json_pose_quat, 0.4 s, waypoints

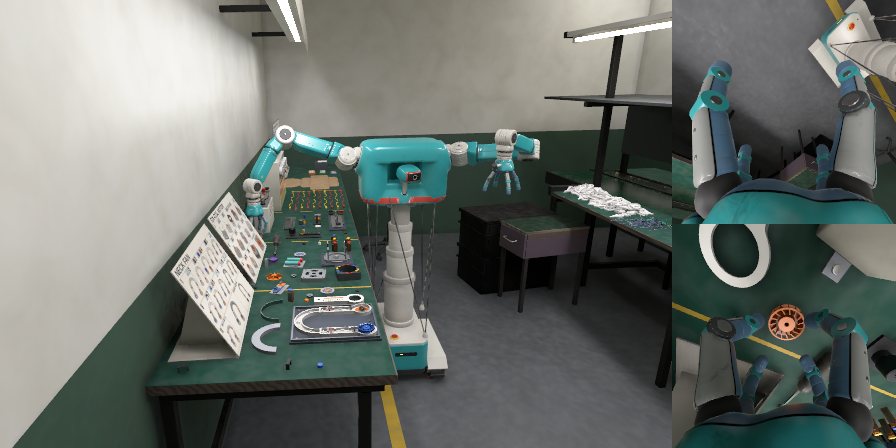R 166 -727 851, 1 0 -100, 28 96 1, 60, tips 0 -37 123, 37 0 123, 0 37 123, -37 0 123. L 394 359 1072, 0 0 -100, 0 -100 0, 126, tips 0 73 123, 73 0 123, 0 -73 123, -73 0 123. Base. Camera 2262 -417 1516, -95 3 -30, 4 100 -2
{"right": {"position": [0.166, -0.727, 0.851], "rotation": [0.004, 0.141, 0.990, 0.003], "gripper": 0.060, "thumb": [0.000, -0.037, 0.123], "index": [0.037, 0.000, 0.123], "middle": [0.000, 0.037, 0.123], "ring": [-0.037, 0.000, 0.123]}, "left": {"position": [0.394, 0.359, 1.072], "rotation": [0.000, -1.000, -0.001, 0.001], "gripper": 0.126, "thumb": [0.000, 0.073, 0.123], "index": [0.073, 0.000, 0.123], "middle": [0.000, -0.073, 0.123], "ring": [-0.073, 0.000, 0.123]}, "base": [0.000, 0.000, 0.000]}

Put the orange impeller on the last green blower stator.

{"right": {"position": [0.160, -0.726, 0.816]}}
